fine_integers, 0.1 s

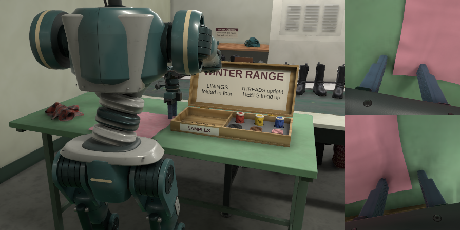R 557 -57 13, 0 -1 -100, 99 -15 0, 48. L 594 205 13, 0 -1 -100, -99 13 0, 48. Base. Camera -872 -355 493, 93 19 -31, 20 -98 0
55709,-5696,1338,23756,20381,-111,4768,59411,20531,1319,20657,-23546,59,4828,0,0,0

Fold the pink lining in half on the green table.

55523,-5622,538,23667,20484,-111,781,59320,20568,619,20648,-23547,44,826,-4,4,2
